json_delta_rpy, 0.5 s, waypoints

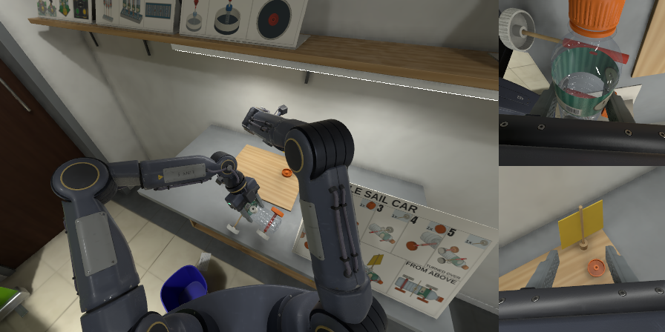R 642 -231 195, 34 -62 -71, -86 -50 2, 63. L 390 -73 93, -26 -41 -87, 69 -72 14, 57. Base. Camera 54 -10 678, 69 -9 -72, -12 -99 0

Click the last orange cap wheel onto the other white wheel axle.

{"right": {"position": {"x": -11.8, "y": 11.0, "z": -109.3}, "rotation": {"roll": -4.0, "pitch": -3.2, "yaw": -32.0}}, "left": {"position": {"x": 19.8, "y": 43.1, "z": 23.8}, "rotation": {"roll": -25.2, "pitch": -22.1, "yaw": 5.4}, "grip": 0.43}, "base": {"forward": 0.1, "left": 0.0, "turn_left": 0.0}}
